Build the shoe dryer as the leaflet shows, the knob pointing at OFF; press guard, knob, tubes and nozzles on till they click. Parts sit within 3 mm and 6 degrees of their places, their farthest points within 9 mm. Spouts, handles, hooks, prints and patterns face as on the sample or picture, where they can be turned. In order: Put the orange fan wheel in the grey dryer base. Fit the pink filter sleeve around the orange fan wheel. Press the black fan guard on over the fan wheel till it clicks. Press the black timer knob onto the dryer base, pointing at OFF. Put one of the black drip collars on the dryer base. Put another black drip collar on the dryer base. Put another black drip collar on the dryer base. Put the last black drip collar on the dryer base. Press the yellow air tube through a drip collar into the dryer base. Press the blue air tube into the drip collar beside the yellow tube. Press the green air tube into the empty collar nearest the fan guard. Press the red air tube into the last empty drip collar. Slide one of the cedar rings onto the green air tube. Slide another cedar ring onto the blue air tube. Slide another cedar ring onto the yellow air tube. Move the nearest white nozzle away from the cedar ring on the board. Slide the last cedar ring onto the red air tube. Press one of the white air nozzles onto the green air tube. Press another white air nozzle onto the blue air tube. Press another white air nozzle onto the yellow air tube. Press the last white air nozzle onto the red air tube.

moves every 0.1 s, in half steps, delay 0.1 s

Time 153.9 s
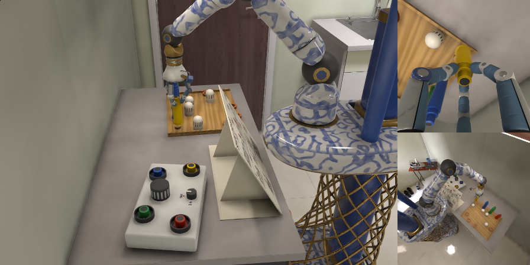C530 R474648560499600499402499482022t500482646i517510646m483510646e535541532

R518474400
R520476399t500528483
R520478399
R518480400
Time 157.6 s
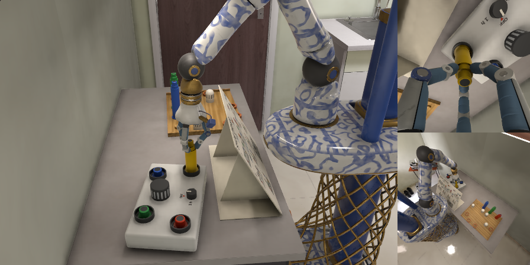C530 R489647481496600498401496483022t500482645i516511646m482510645e551531499

R499494503
R498494501
R500494500
hold
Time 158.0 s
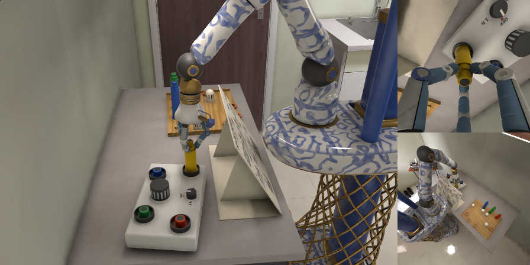C530 R489647481497600499401496483022t500483645i516511646m482511646e551531499

hold
Rt500515493i480488488m520488489
Rt500501500i499500500m501500500
Rt500499500i501500500m499500500
Rt500499500i501501500m499501500
Rt500499499i501501499m499501499
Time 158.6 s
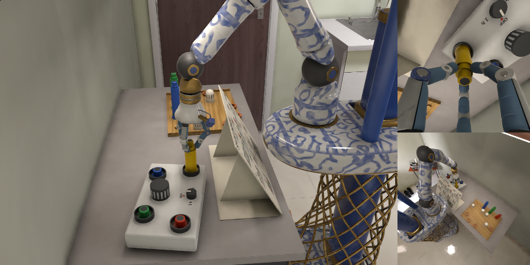C530 R489646481496600499401496483027t500480646i518512647m481512647e551531499

Rt500498499i502501499m498501499
Rt500491500i509504500m493504500
Rt500490500i508503500m493504500
Rt500492501m495502500
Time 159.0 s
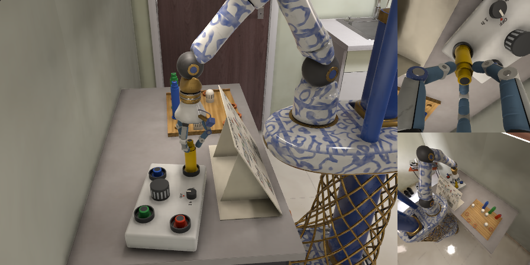C530 R489646481496600499401496483036t500475645i522514646m477514646e551531499

Ri503501500m498501500
R501492502
R501478502
R500458504
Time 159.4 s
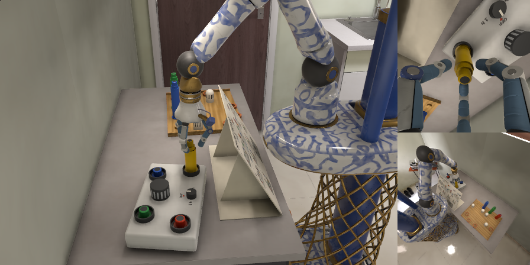C530 R489645481497600499401496483045t500469646i526515646m474516646e551530499

R498442512
R494440533
R488450565
R485464590
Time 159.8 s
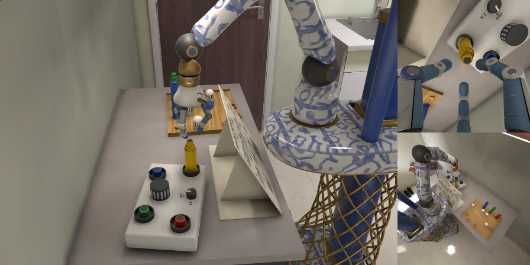C530 R489634485496600498401496483045t500469646i527515646m474516646e557527503

R484474604499502498500
R481482607
R479488608501502497500
R481494607
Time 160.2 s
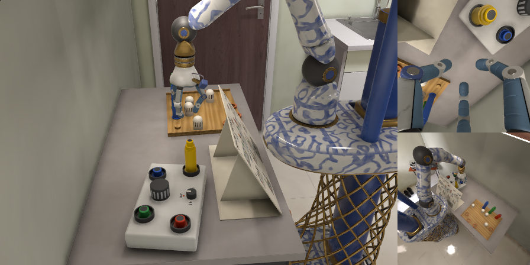C530 R484628507497600497401497484045t500469646i527515646m474516646e558525510

R482496609
R482498609502502499500
R482500609
R481502607502502499500
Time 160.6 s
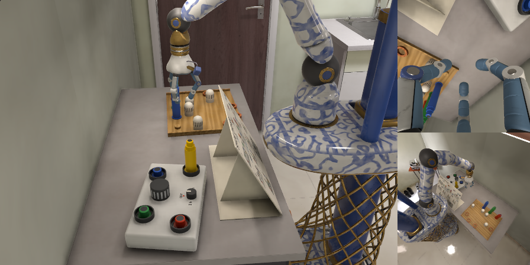C530 R480628531498600498401498485045t500469646i527515646m474516646e553527517

R482502609502502499500
R482502609502502499500
R482504609
R482506609502502499500
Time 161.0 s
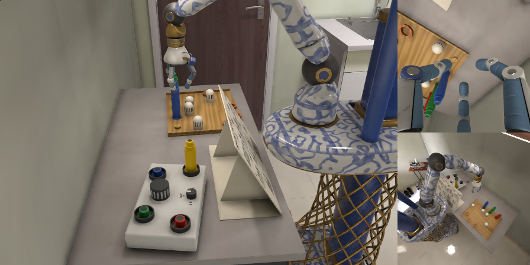C530 R476628554499600498401499486045t500469646i527515646m474516646e546531525

R482506609
R483508608
R483510608500502500500
R483514602
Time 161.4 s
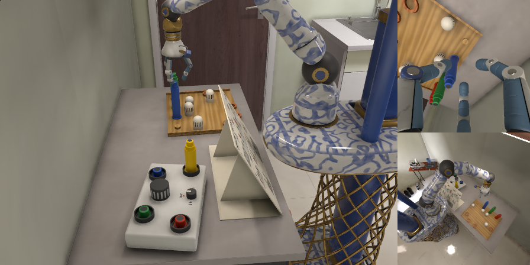C530 R472630577500600498401499487045t500469646i527515646m474516646e538539535

R484518593
R487520570503500501500
R491520542
R495516519
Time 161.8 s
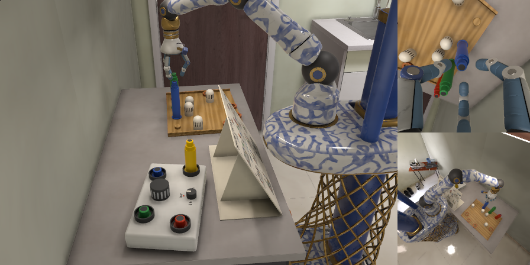C530 R469634595500600498401500487045t500469646i527515646m474516646e532550547

hold
hold
hold
hold
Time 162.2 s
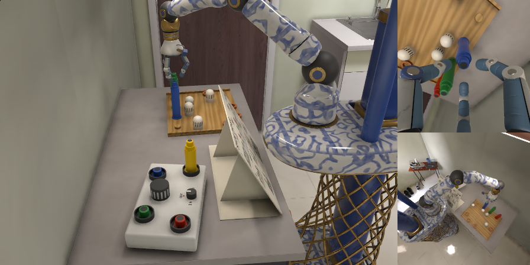C530 R469635596500600499401499487045t500469646i527515646m474516646e531552549

R500512500e493504494
R502528499
R501540497
R499546498
